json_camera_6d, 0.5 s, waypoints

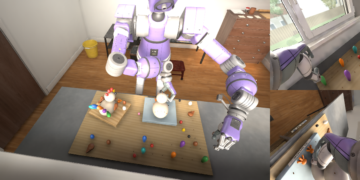R 180 71 875, -45 85 27, 90 43 13, 0, tips 17 35 107, 19 52 108, 6 44 74, -10 41 66. L 326 225 576, -36 81 46, 41 -31 86, 26, tips 17 -18 106, 16 -75 108, 6 -43 74, -10 -40 66. Base. Camera 728, 0 -70 -72
{"right": {"position": [0.180, 0.071, 0.875], "rotation": [0.009, -0.298, 0.955, 0.895, 0.427, 0.125], "gripper": 0.000, "thumb": [0.017, 0.035, 0.107], "index": [0.019, 0.052, 0.108], "middle": [0.006, 0.044, 0.074], "ring": [-0.010, 0.041, 0.066]}, "left": {"position": [0.326, 0.225, 0.576], "rotation": [-0.838, -0.498, 0.224, 0.412, -0.309, 0.857], "gripper": 0.026, "thumb": [0.017, -0.018, 0.106], "index": [0.016, -0.075, 0.108], "middle": [0.006, -0.043, 0.074], "ring": [-0.010, -0.040, 0.066]}, "base": [0.000, 0.000, 0.000]}

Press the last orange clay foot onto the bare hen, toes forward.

{"right": {"position": [0.180, 0.080, 0.884], "rotation": [0.009, -0.298, 0.955, 0.895, 0.427, 0.125], "gripper": 0.000, "thumb": [0.017, 0.039, 0.106], "index": [0.020, 0.051, 0.107], "middle": [0.006, 0.044, 0.074], "ring": [-0.010, 0.040, 0.065]}, "left": {"position": [0.326, 0.225, 0.576], "rotation": [-0.838, -0.498, 0.224, 0.412, -0.309, 0.857], "gripper": 0.026, "thumb": [0.016, -0.018, 0.107], "index": [0.016, -0.076, 0.108], "middle": [0.006, -0.043, 0.074], "ring": [-0.010, -0.040, 0.065]}, "base": [0.000, 0.000, 0.000]}
